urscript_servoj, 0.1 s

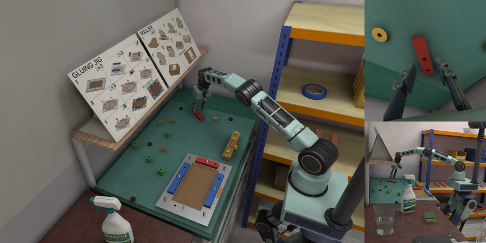R joints 24 66 -23 44 21 57 2, 667 -415 71, 21 -19 -96, 67 74 0, 48. Torso joints 367. Base. Camera 186 829 1010, 34 -71 -62, -91 -41 -3
servoj([0.4141, 1.1494, -0.4037, 0.7680, 0.3745, 0.9927, 0.0366])
rq_move(167)
set_torso([0.367])
set_base([0.000, 0.000, 0.0000])

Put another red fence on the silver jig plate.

servoj([0.4214, 1.1908, -0.3971, 0.7450, 0.3770, 0.9729, 0.0390])
